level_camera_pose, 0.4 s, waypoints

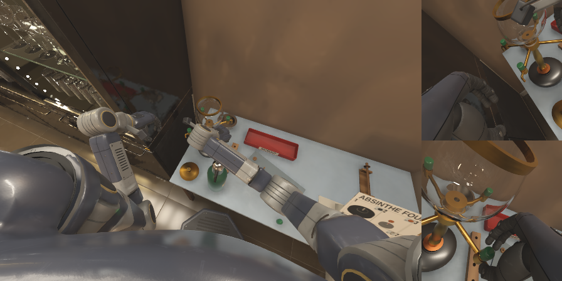R 31 634 368, -1 100 5, 68 -3 73, 29, tips 15 24 124, 22 70 125, 5 68 125, -10 42 58, -22 41 52. L -232 532 341, 0 100 0, -39 0 -92, 36, tips 15 -21 124, 23 -72 126, 6 -72 125, -10 -41 66, -21 -39 60. Base. Head 12 60. Camera 885, 0 86 50, 100 0 0
R508659342499600505568497573029t500500500i500500500m500500500r500500500l500500500 L442633335500600500461500408036t500500500i500500500m500500500r500500500l500500500 B500500500 E500500

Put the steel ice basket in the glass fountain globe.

R518654344499600504568497573036t500497500i501503500m500504500r500499506l500499505 L442633335499600500461500408037l499500499 E501500
